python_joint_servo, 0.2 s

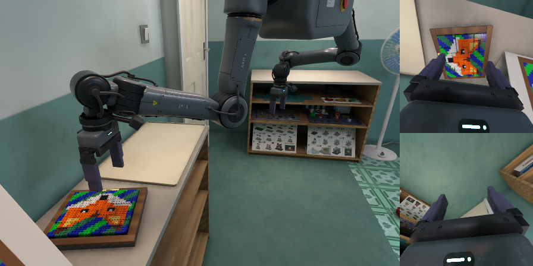R joints -18 43 0 107 -82 -50 96, 266 -379 29, 0 0 -100, 0 100 0, 94. L joints -1 7 75 106 7 -112 -46, 130 652 151, 0 0 -100, -58 81 0, 94. Torso joints 502. Base. Camera -403 839 481, 67 -62 -40, -69 -72 -2
right.servo_j([-0.306, 0.743, -0.006, 1.868, -1.437, -0.866, 1.674])
right.gripper.move(0.094)
left.servo_j([-0.015, 0.119, 1.302, 1.849, 0.120, -1.958, -0.796])
left.gripper.move(0.094)
torso.move(0.502)
base.move(0.000, 0.000, 0.000)

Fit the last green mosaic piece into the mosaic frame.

right.servo_j([-0.308, 0.743, -0.006, 1.868, -1.435, -0.865, 1.672])
left.servo_j([-0.017, 0.118, 1.303, 1.863, 0.117, -1.978, -0.797])
